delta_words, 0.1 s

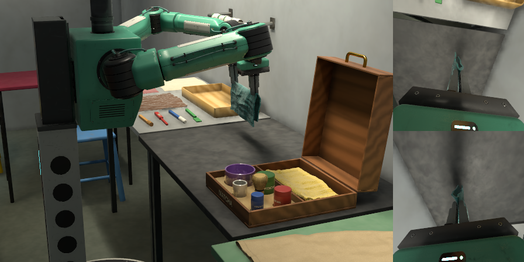R 211 510 2098, 7 100 5, -95 8 -30, 4. L 150 512 2300, 10 99 -1, 95 -9 30, 4. Base. Camera 732, 0 30 95, 100 1 0

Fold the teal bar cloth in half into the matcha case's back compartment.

R right 1 up 1 near 7 tipaway 1 close 3 L right 1 up 2 near 6 tipaway 1 close 2 B494453458
